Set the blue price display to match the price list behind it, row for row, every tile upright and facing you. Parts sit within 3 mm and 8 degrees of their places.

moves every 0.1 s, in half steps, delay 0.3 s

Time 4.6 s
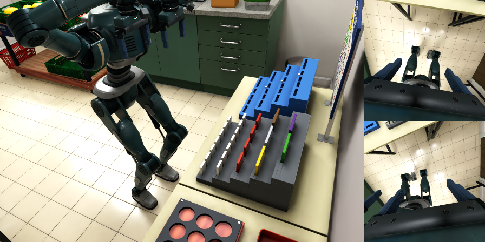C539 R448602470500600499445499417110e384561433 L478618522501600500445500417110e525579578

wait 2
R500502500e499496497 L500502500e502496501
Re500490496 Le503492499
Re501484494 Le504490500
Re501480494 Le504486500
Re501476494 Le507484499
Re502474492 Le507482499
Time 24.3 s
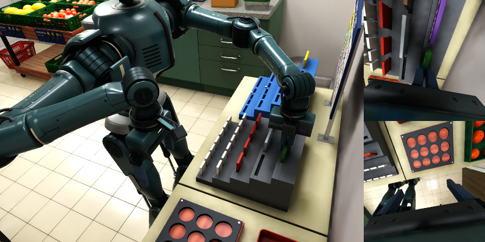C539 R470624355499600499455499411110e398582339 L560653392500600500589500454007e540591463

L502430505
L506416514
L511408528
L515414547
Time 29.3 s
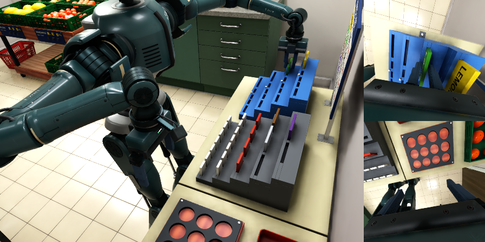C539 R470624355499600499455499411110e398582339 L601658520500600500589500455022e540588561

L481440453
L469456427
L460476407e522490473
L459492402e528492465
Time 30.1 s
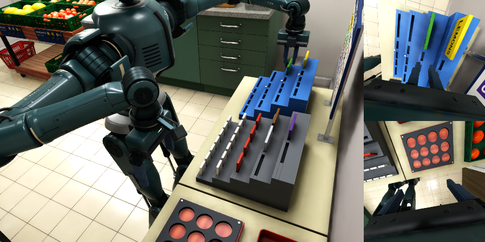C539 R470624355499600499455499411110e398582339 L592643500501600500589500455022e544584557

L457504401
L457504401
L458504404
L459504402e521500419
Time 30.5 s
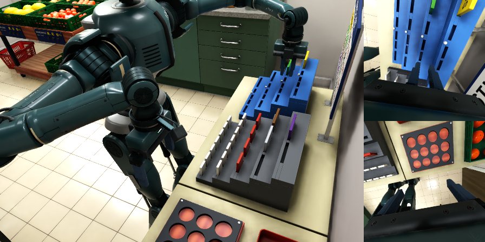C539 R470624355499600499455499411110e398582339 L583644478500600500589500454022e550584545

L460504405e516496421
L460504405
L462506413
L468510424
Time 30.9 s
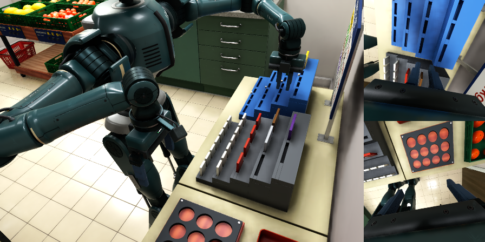C539 R470624355499600499455499411110e398582339 L574645457500600500589500454022e556585529

L476516444
L485520466
L493518483
hold
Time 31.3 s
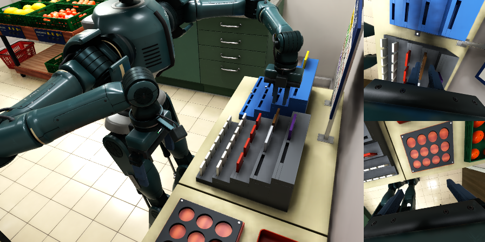C539 R470624355499600499455499411110e398582339 L566646438500600500589500454022e557586511

hold
hold
hold
L499512502
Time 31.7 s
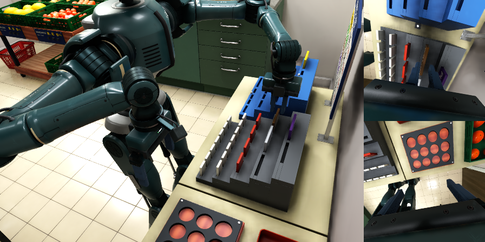C539 R470624355499600499455499411110e398582339 L564649432500600500589500454022e557588506

L497526501
L497536501
L500540500
L500536500
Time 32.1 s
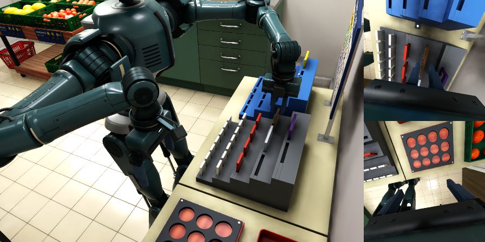C539 R470624355499600499455499411110e398582339 L564651433500600500589500454022e557588507

L500528500
L500514500
hold
hold
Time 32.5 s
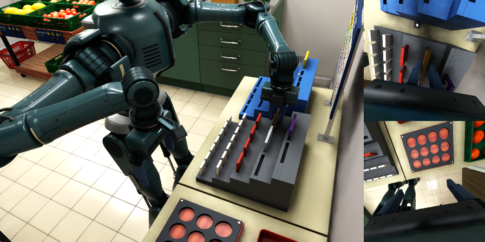C539 R470624355499600499455499411110e398582339 L564659433500600500589500454022e557592506

L498500499500500500478
hold
L500500500
hold
L500498500
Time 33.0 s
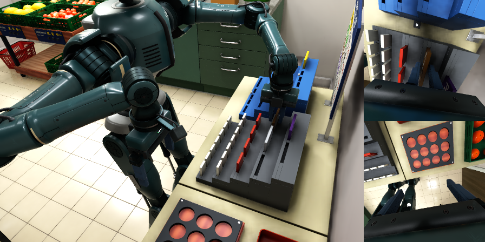C539 R470624355499600499455499411110e398582339 L564660433500600500589500454018e557593506

L500484500
L501464503
L503442508
L506428519
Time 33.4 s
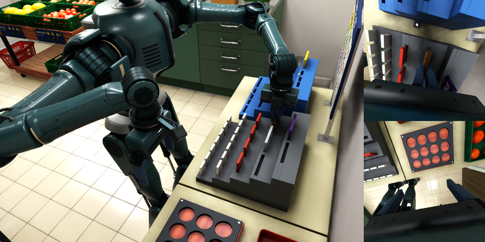C539 R470624355499600499455499411110e398582339 L564660433500600500589500454007e557593506

L511432545
L518444573
L524468592
L527490600
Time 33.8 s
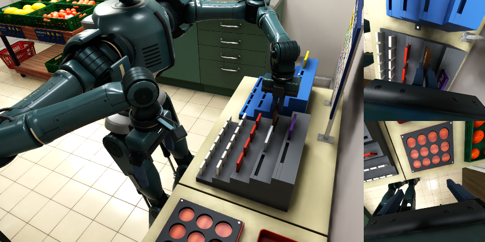C539 R470624355499600499455499411110e398582339 L564649435500600500589500454007e557588509

L527506600
L524516596e479498585
L525522599
L525522599
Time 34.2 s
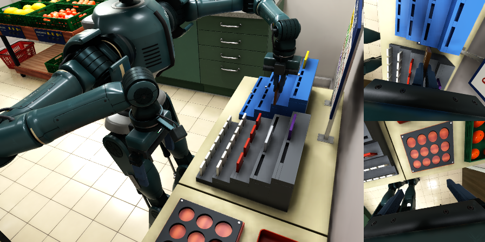C539 R470624355499600499455499411110e398582339 L569641453500600500589500454007e556584527

L525524599
L525524599
L525524599
L525522599
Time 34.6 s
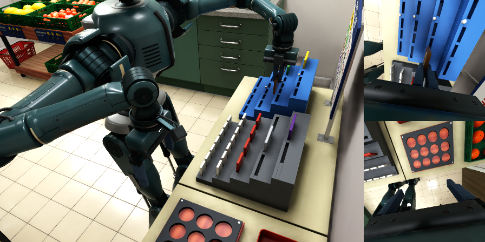C539 R470624355500600499455499411110e398582339 L574645475500600500589500454007e550585546

L525522599
L525522599
L526524597
L523524591
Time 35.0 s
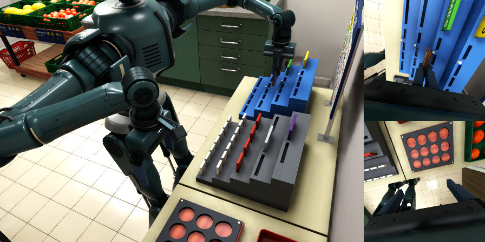C539 R470624355499600499455499411110e398582339 L579650497500600500589500454007e541586560

L520524578
L516526563
L510528538
L506528521
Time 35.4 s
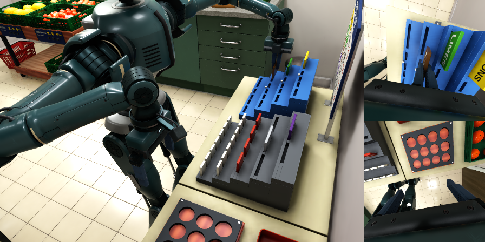C539 R470624355499600499455499411110e398582339 L585656518500600499589500454007e533587569

L503516508
hold
hold
hold
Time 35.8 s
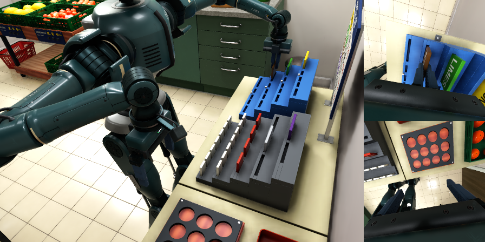C539 R470624355499600499455499411110e398582339 L587661527500600500589500454007e530587572

L501504498
L499510497
L499514497
L501516498
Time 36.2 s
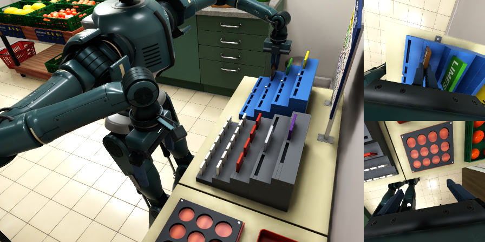C539 R470624355499600499455499411110e398582339 L587662528500600500589500454007e530588572

L500522500
L500526500
L500518500
hold
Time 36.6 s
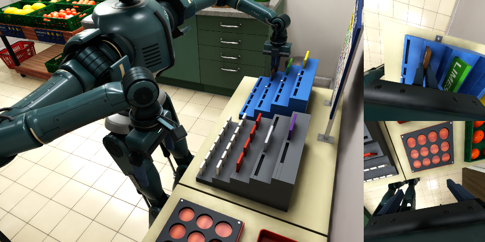C539 R470624355499600499455499411110e398582339 L587665527500600500589500454007e531588571

hold
L499506502
L499502502
L499482502
L500462500
L500466500
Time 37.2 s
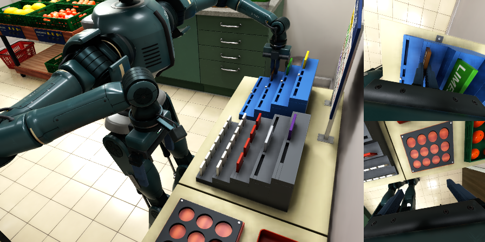C539 R470624355500600499455499411110e398582339 L587668527500600500589500454007e531589570

hold
hold
hold
L500510500
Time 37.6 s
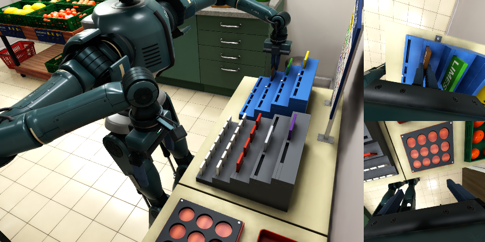C539 R470624355499600499455499411110e398582339 L587662527500600500589500454007e530588572

L501522498
L501530498
L500530500
L500516500
L500506500
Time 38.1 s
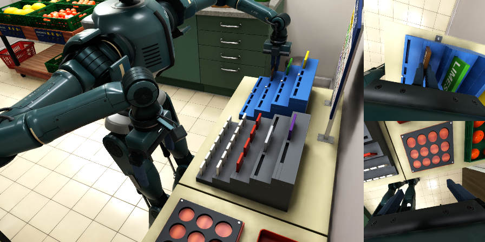C539 R470624355500600499455499411110e398582339 L587665527500600500589500454007e531588571

hold
hold
L500482500
L500462500
L499466502
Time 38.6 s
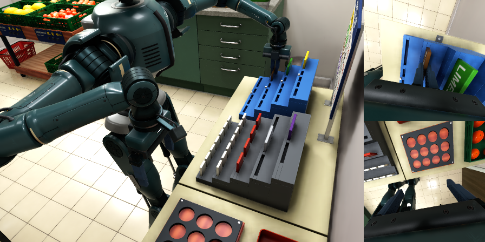C539 R470624355500600499455499411110e398582339 L587668527500600500589500454007e531589570

hold
hold
hold
L501510498
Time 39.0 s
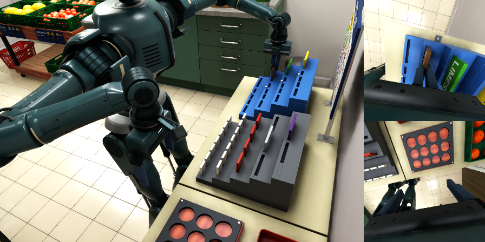C539 R470624355499600499455499411110e398582339 L587663527500600500589500454007e530588572

L501522498e506496496
L500528500
L502528501
L500518500
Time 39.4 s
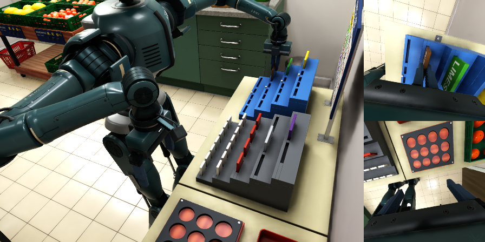C539 R470624355500600499455499411110e398582339 L587664527500600500589500454007e530588571

L500506500
hold
hold
L500482500
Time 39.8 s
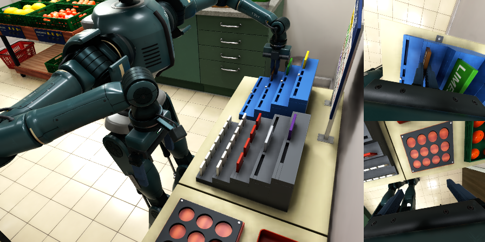C539 R470624355500600499455499411110e398582339 L587668527500600500589500454007e532588570

L500462500
L500468500
hold
hold
hold
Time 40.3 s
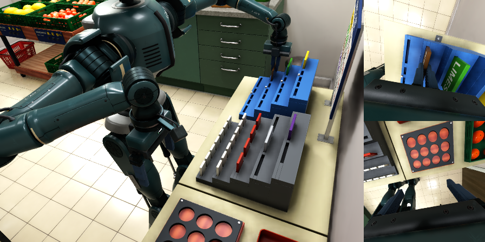C539 R470624355499600499455499411110e398582339 L587663527500600500589500454007e531587571

L499510502
L499520502
L499526502
L500528500
L500518500
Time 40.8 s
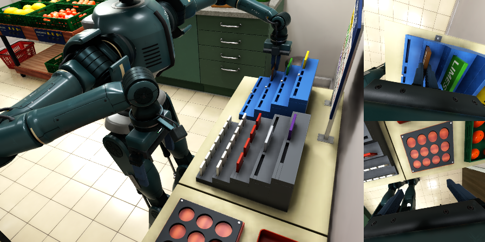C539 R470624355499600499455499411110e398582339 L587663527500600500589500454007e531587571

L500506500
hold
hold
L499482502
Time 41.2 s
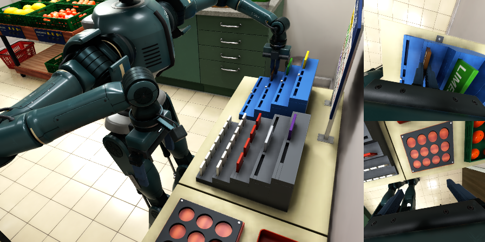C539 R470624355500600499455499411110e398582339 L587668527500600500589500454007e531588570

L499462502
L500466500
hold
hold
hold
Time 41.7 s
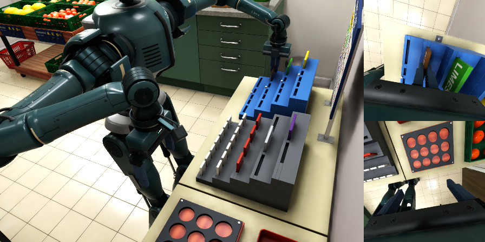C539 R471624355499600499455499411110e398582339 L587664528500600500589500454007e530588571

L500510500
L500522500
L501530498
L501530498
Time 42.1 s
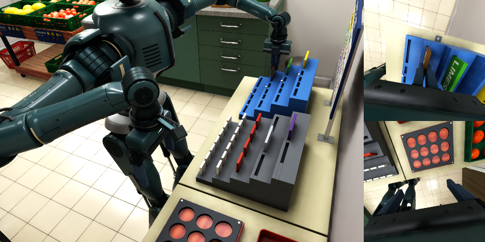C539 R470624355499600499455499411110e398582339 L587663527500600500589500454007e530587572

L500518500
hold
hold
hold
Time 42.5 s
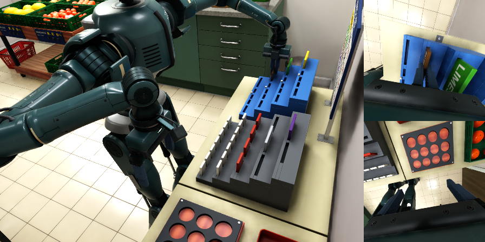C539 R470624355499600499455499411110e398582339 L587668527499600500589500454007e531589570

L499482502
L499462502
L502466501
hold
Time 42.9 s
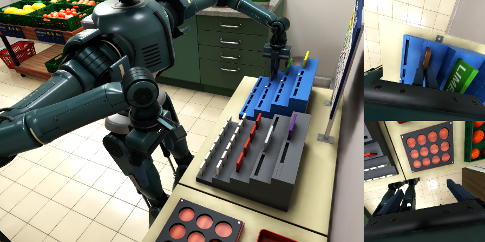C539 R470624355500600499455499411110e398582339 L587668527499600500589500454007e531589570

hold
hold
L498510499
L498520499
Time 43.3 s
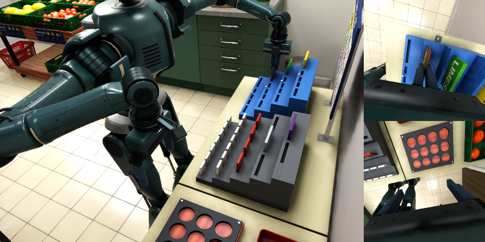C539 R470624355499600499455499411110e398582339 L587663527500600500589500454007e530587571

L498528499
L501530498
L500518500
hold
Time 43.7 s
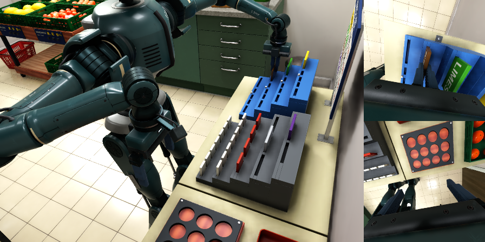C539 R470624355499600499455499411110e398582339 L587665527500600500589500454007e531588571

hold
L500506500500500500515
hold
hold
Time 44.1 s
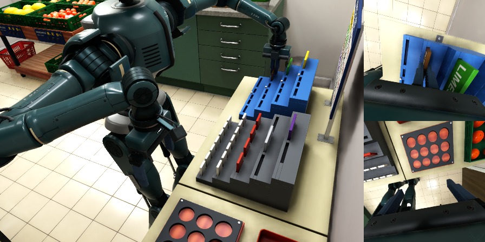C539 R470624355500600499455499411110e398582339 L587668527500600500589500454007e531589570

hold
L499496502
L499482502
L499464497
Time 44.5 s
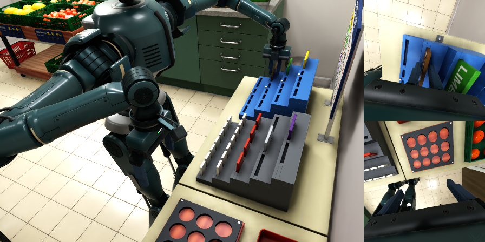C539 R470624355499600499455499411110e398582339 L587669527500600500589500454022e531589570

L498446486
L497434470
L493436446
L488446419e530488475
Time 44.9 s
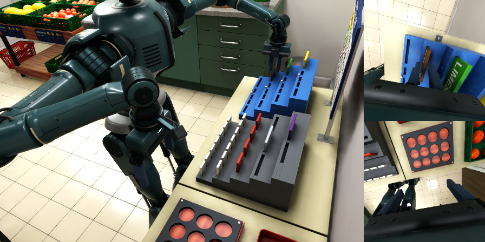C539 R470624355499600499455499411110e398582339 L587663527500600500589500454022e531588571

L486460404e542488460
L486472400
L485480399
L484482396
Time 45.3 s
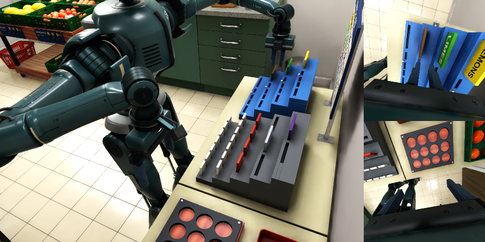C539 R470624355499600499455499411110e398582339 L585651513500600500589500454022e533586569

L484482396
L485482397
L485482397
L485482397e537490420
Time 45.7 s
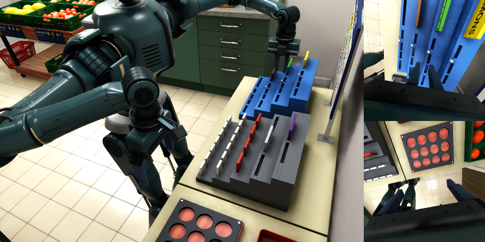C539 R470624355499600499455499411110e398582339 L582646491500600500589500454022e543585557

L485482399e531488417
L485482399e525492417
L485482397e520494412
L485482399e514490407
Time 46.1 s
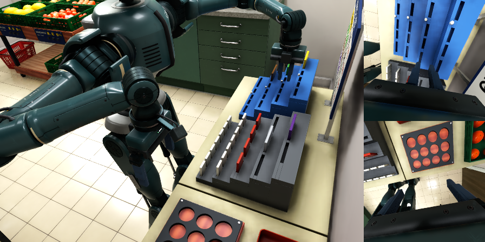C539 R470624355499600499455499411110e398582339 L579642468500600500589500454022e552584540

L485482399
L486482400500500500500
L485488397
L484502396
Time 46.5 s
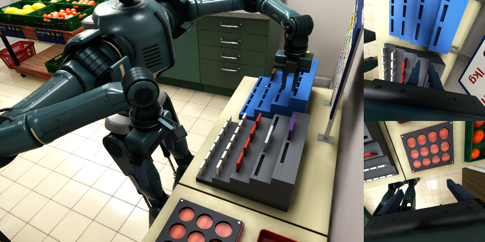C539 R470624355499600499455499411110e398582339 L576638446500600500589500454022e557582520

L486526406
L488548423
L494562453
L498564481
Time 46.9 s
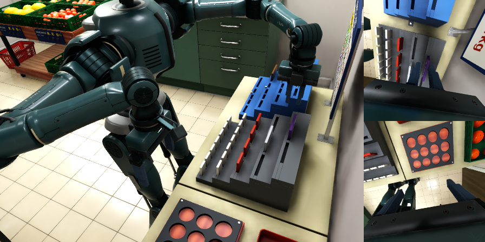C539 R470624355499600499455499411110e398582339 L572637423500600500589500454022e556581498

L499554497
L500538500
L500518500
L500506500
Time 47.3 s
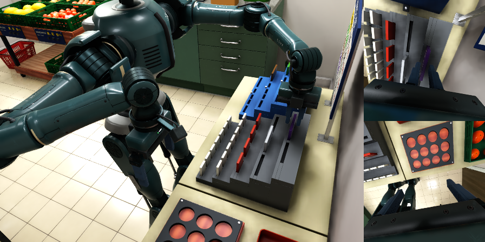C539 R470624355499600499455499411110e398582339 L571650415500600501589500454022e553588487

hold
hold
L500500500500500500478
hold
hold
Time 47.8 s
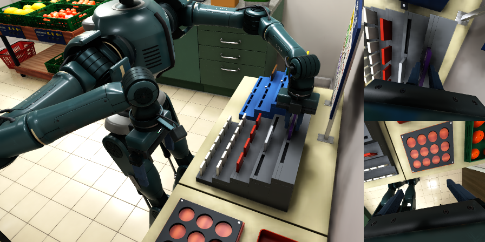C539 R470624355499600499455499411110e398583339 L571653415500600500589500454022e553590486

hold
hold
hold
L500490500
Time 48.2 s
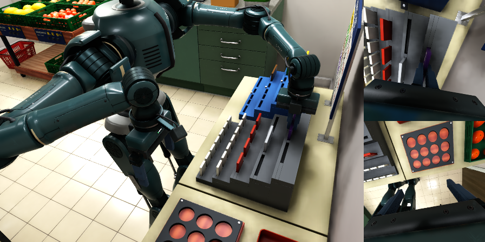C539 R470624355499600499455499411110e398583339 L571653415500600500589500454007e553590486

L500474500
L500452504
L499434515
L497430538
L494444568
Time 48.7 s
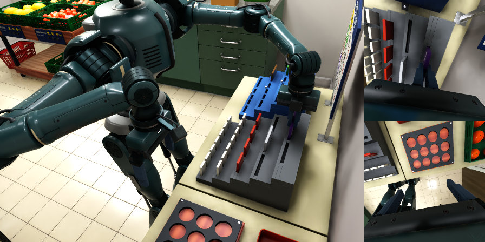C539 R470624355499600499455499411110e398583339 L571649415500600500589500454007e553589487

L489466590
L489492601
L490510604
L489522606
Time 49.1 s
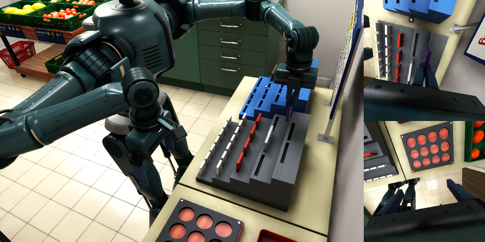C539 R470624355499600499455499411110e398583339 L570636425501600500589499454007e556582496

L488528603
L490532604e484508601
L495534602e477506598
L498534601
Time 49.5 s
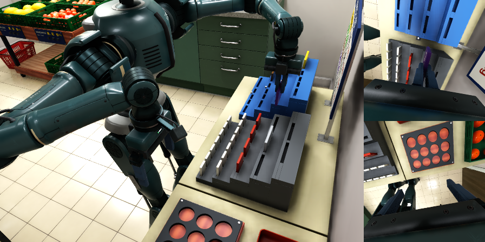C539 R470624355499600499455499411110e398583339 L567638448501600500589499454007e557582519

L499536602
L503534599500500500500
L507534601
L507534601
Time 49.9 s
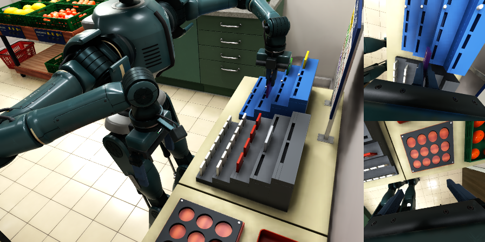C539 R470624355499600499455499411110e398582339 L566646470500600500589500454007e552584541

L509534600
L511536601500500500500
L514536600
L515534601
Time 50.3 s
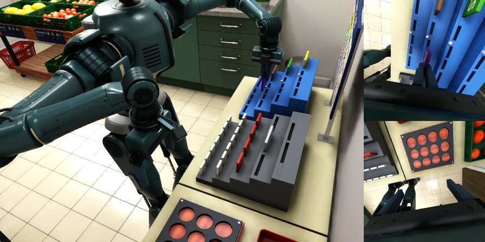C539 R470624355499600499455499411110e398582339 L567653492500600500589500454007e542587559

L515534596
L516534595
L515534587
L513536573
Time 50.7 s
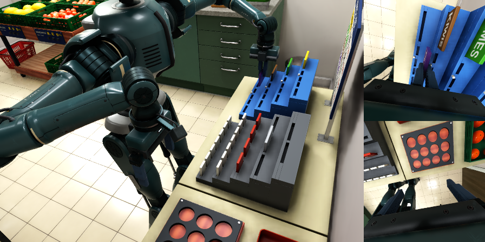C539 R470624355500600499455499411110e398582339 L570661514500600499589500454007e529587572

L510534549
L507530528
L503524512
hold
